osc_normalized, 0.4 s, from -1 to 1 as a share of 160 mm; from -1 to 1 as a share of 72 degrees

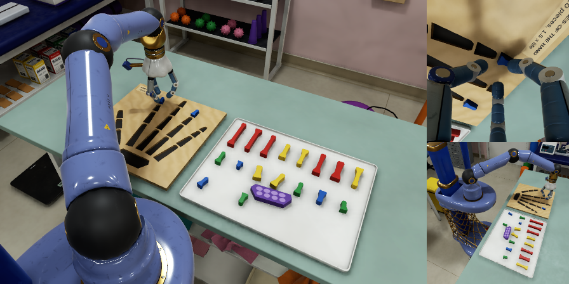R 604 301 54, 1 0 -100, 100 4 1, 31, tips 0 -24 146, 20 11 147, -20 12 147. Base. Camera -113 -287 741, 62 34 -71, 48 -88 -1

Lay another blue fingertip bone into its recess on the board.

[-0.143, -0.421, 0.045, 0.000, 0.003, -0.491, 0.56, 0.000, 0.000, 0.000, 0.000, 0.000, 0.000, 0.000, 0.000, 0.000, 0.000, 0.000, 0.000]
